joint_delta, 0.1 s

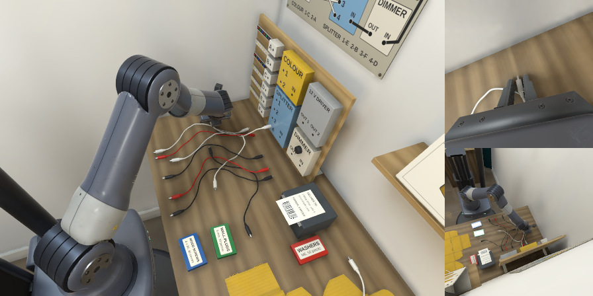R joints -38 54 71 43 37 -78, 492 459 20, 5 57 -82, 100 -9 0, 21. Torso joints 429. Base. Camera 267 -258 719, 24 61 -76, 94 -33 2

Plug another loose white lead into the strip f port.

R505498513512494482500
